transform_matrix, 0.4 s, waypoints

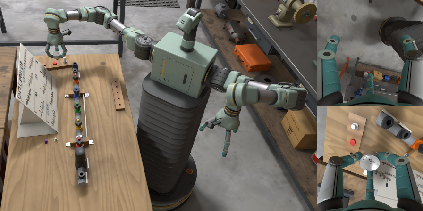R 154 -710 1028, 0 -1 -100, 78 63 -1, 43, tips 0 -30 146, 25 15 146, -26 15 146. L 380 326 1215, 0 0 -100, 0 -100 0, 142, tips 0 82 147, 71 -41 147, -71 -41 147. Base. Camera 1261 363 2154, -67 -24 -70, -46 88 13
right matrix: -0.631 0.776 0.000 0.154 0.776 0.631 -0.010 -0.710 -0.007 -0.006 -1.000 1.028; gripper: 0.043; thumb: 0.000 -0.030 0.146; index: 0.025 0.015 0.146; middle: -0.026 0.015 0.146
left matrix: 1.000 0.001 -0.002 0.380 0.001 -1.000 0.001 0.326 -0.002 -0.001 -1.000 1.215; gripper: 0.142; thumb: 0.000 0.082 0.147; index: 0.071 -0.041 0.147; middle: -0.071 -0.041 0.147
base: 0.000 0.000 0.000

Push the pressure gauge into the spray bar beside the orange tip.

right matrix: -0.575 0.818 0.002 0.147 0.818 0.575 0.002 -0.605 0.000 0.003 -1.000 1.026; gripper: 0.029; thumb: 0.000 -0.019 0.143; index: 0.013 0.008 0.141; middle: -0.012 0.007 0.141
left matrix: 1.000 0.001 -0.002 0.380 0.001 -1.000 -0.001 0.325 -0.002 0.001 -1.000 1.215
